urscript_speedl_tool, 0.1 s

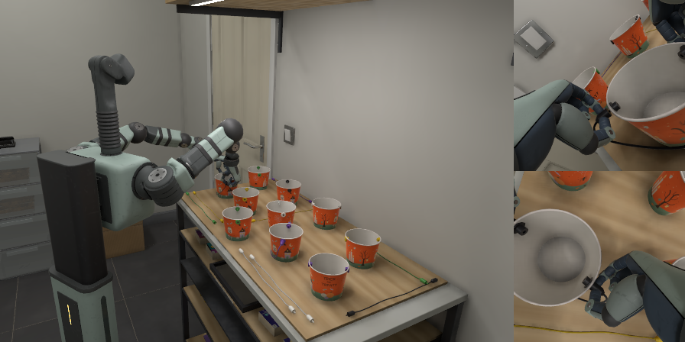R -126 593 1558, -60 78 18, 79 61 -1, 2, tips 13 28 90, 16 46 92, 5 38 53, -8 36 47. L -125 591 1696, 28 95 -15, -96 27 -10, 1, tips 15 -28 90, 16 -46 92, 5 -38 53, -9 -37 47. Base. Camera 677, 1 32 95, 100 -2 0

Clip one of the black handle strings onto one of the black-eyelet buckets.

speedl(in_tool([0.006, 0.002, 0.002, -0.51, -0.02, -0.11]), a=5) # right
rq_move(255) # right
set_thumb([0.000, 0.000, 0.000]) # right
set_index([0.000, 0.000, 0.000]) # right
set_middle([0.000, 0.000, 0.000]) # right
set_ring([0.000, 0.000, 0.000]) # right
speedl(in_tool([0.000, 0.001, 0.004, -0.64, 0.02, -0.07]), a=5) # left
rq_move(255) # left
set_thumb([0.000, 0.000, 0.000]) # left
set_index([0.000, 0.000, 0.000]) # left
set_middle([0.000, 0.000, 0.000]) # left
set_ring([0.000, 0.000, 0.000]) # left
set_base([0.000, 0.000, 0.00])
